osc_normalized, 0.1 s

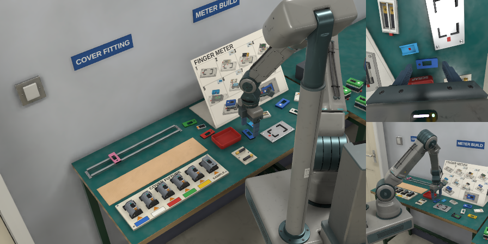R 481 96 37, 1 0 -100, -97 -25 -1, 74. Base. Camera -796 545 1174, 77 -11 -63, -21 -98 -8

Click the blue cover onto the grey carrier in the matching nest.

[-0.002, 0.014, -0.040, 0.000, 0.000, 0.000, -0.34, 0.000, 0.000, 0.000]
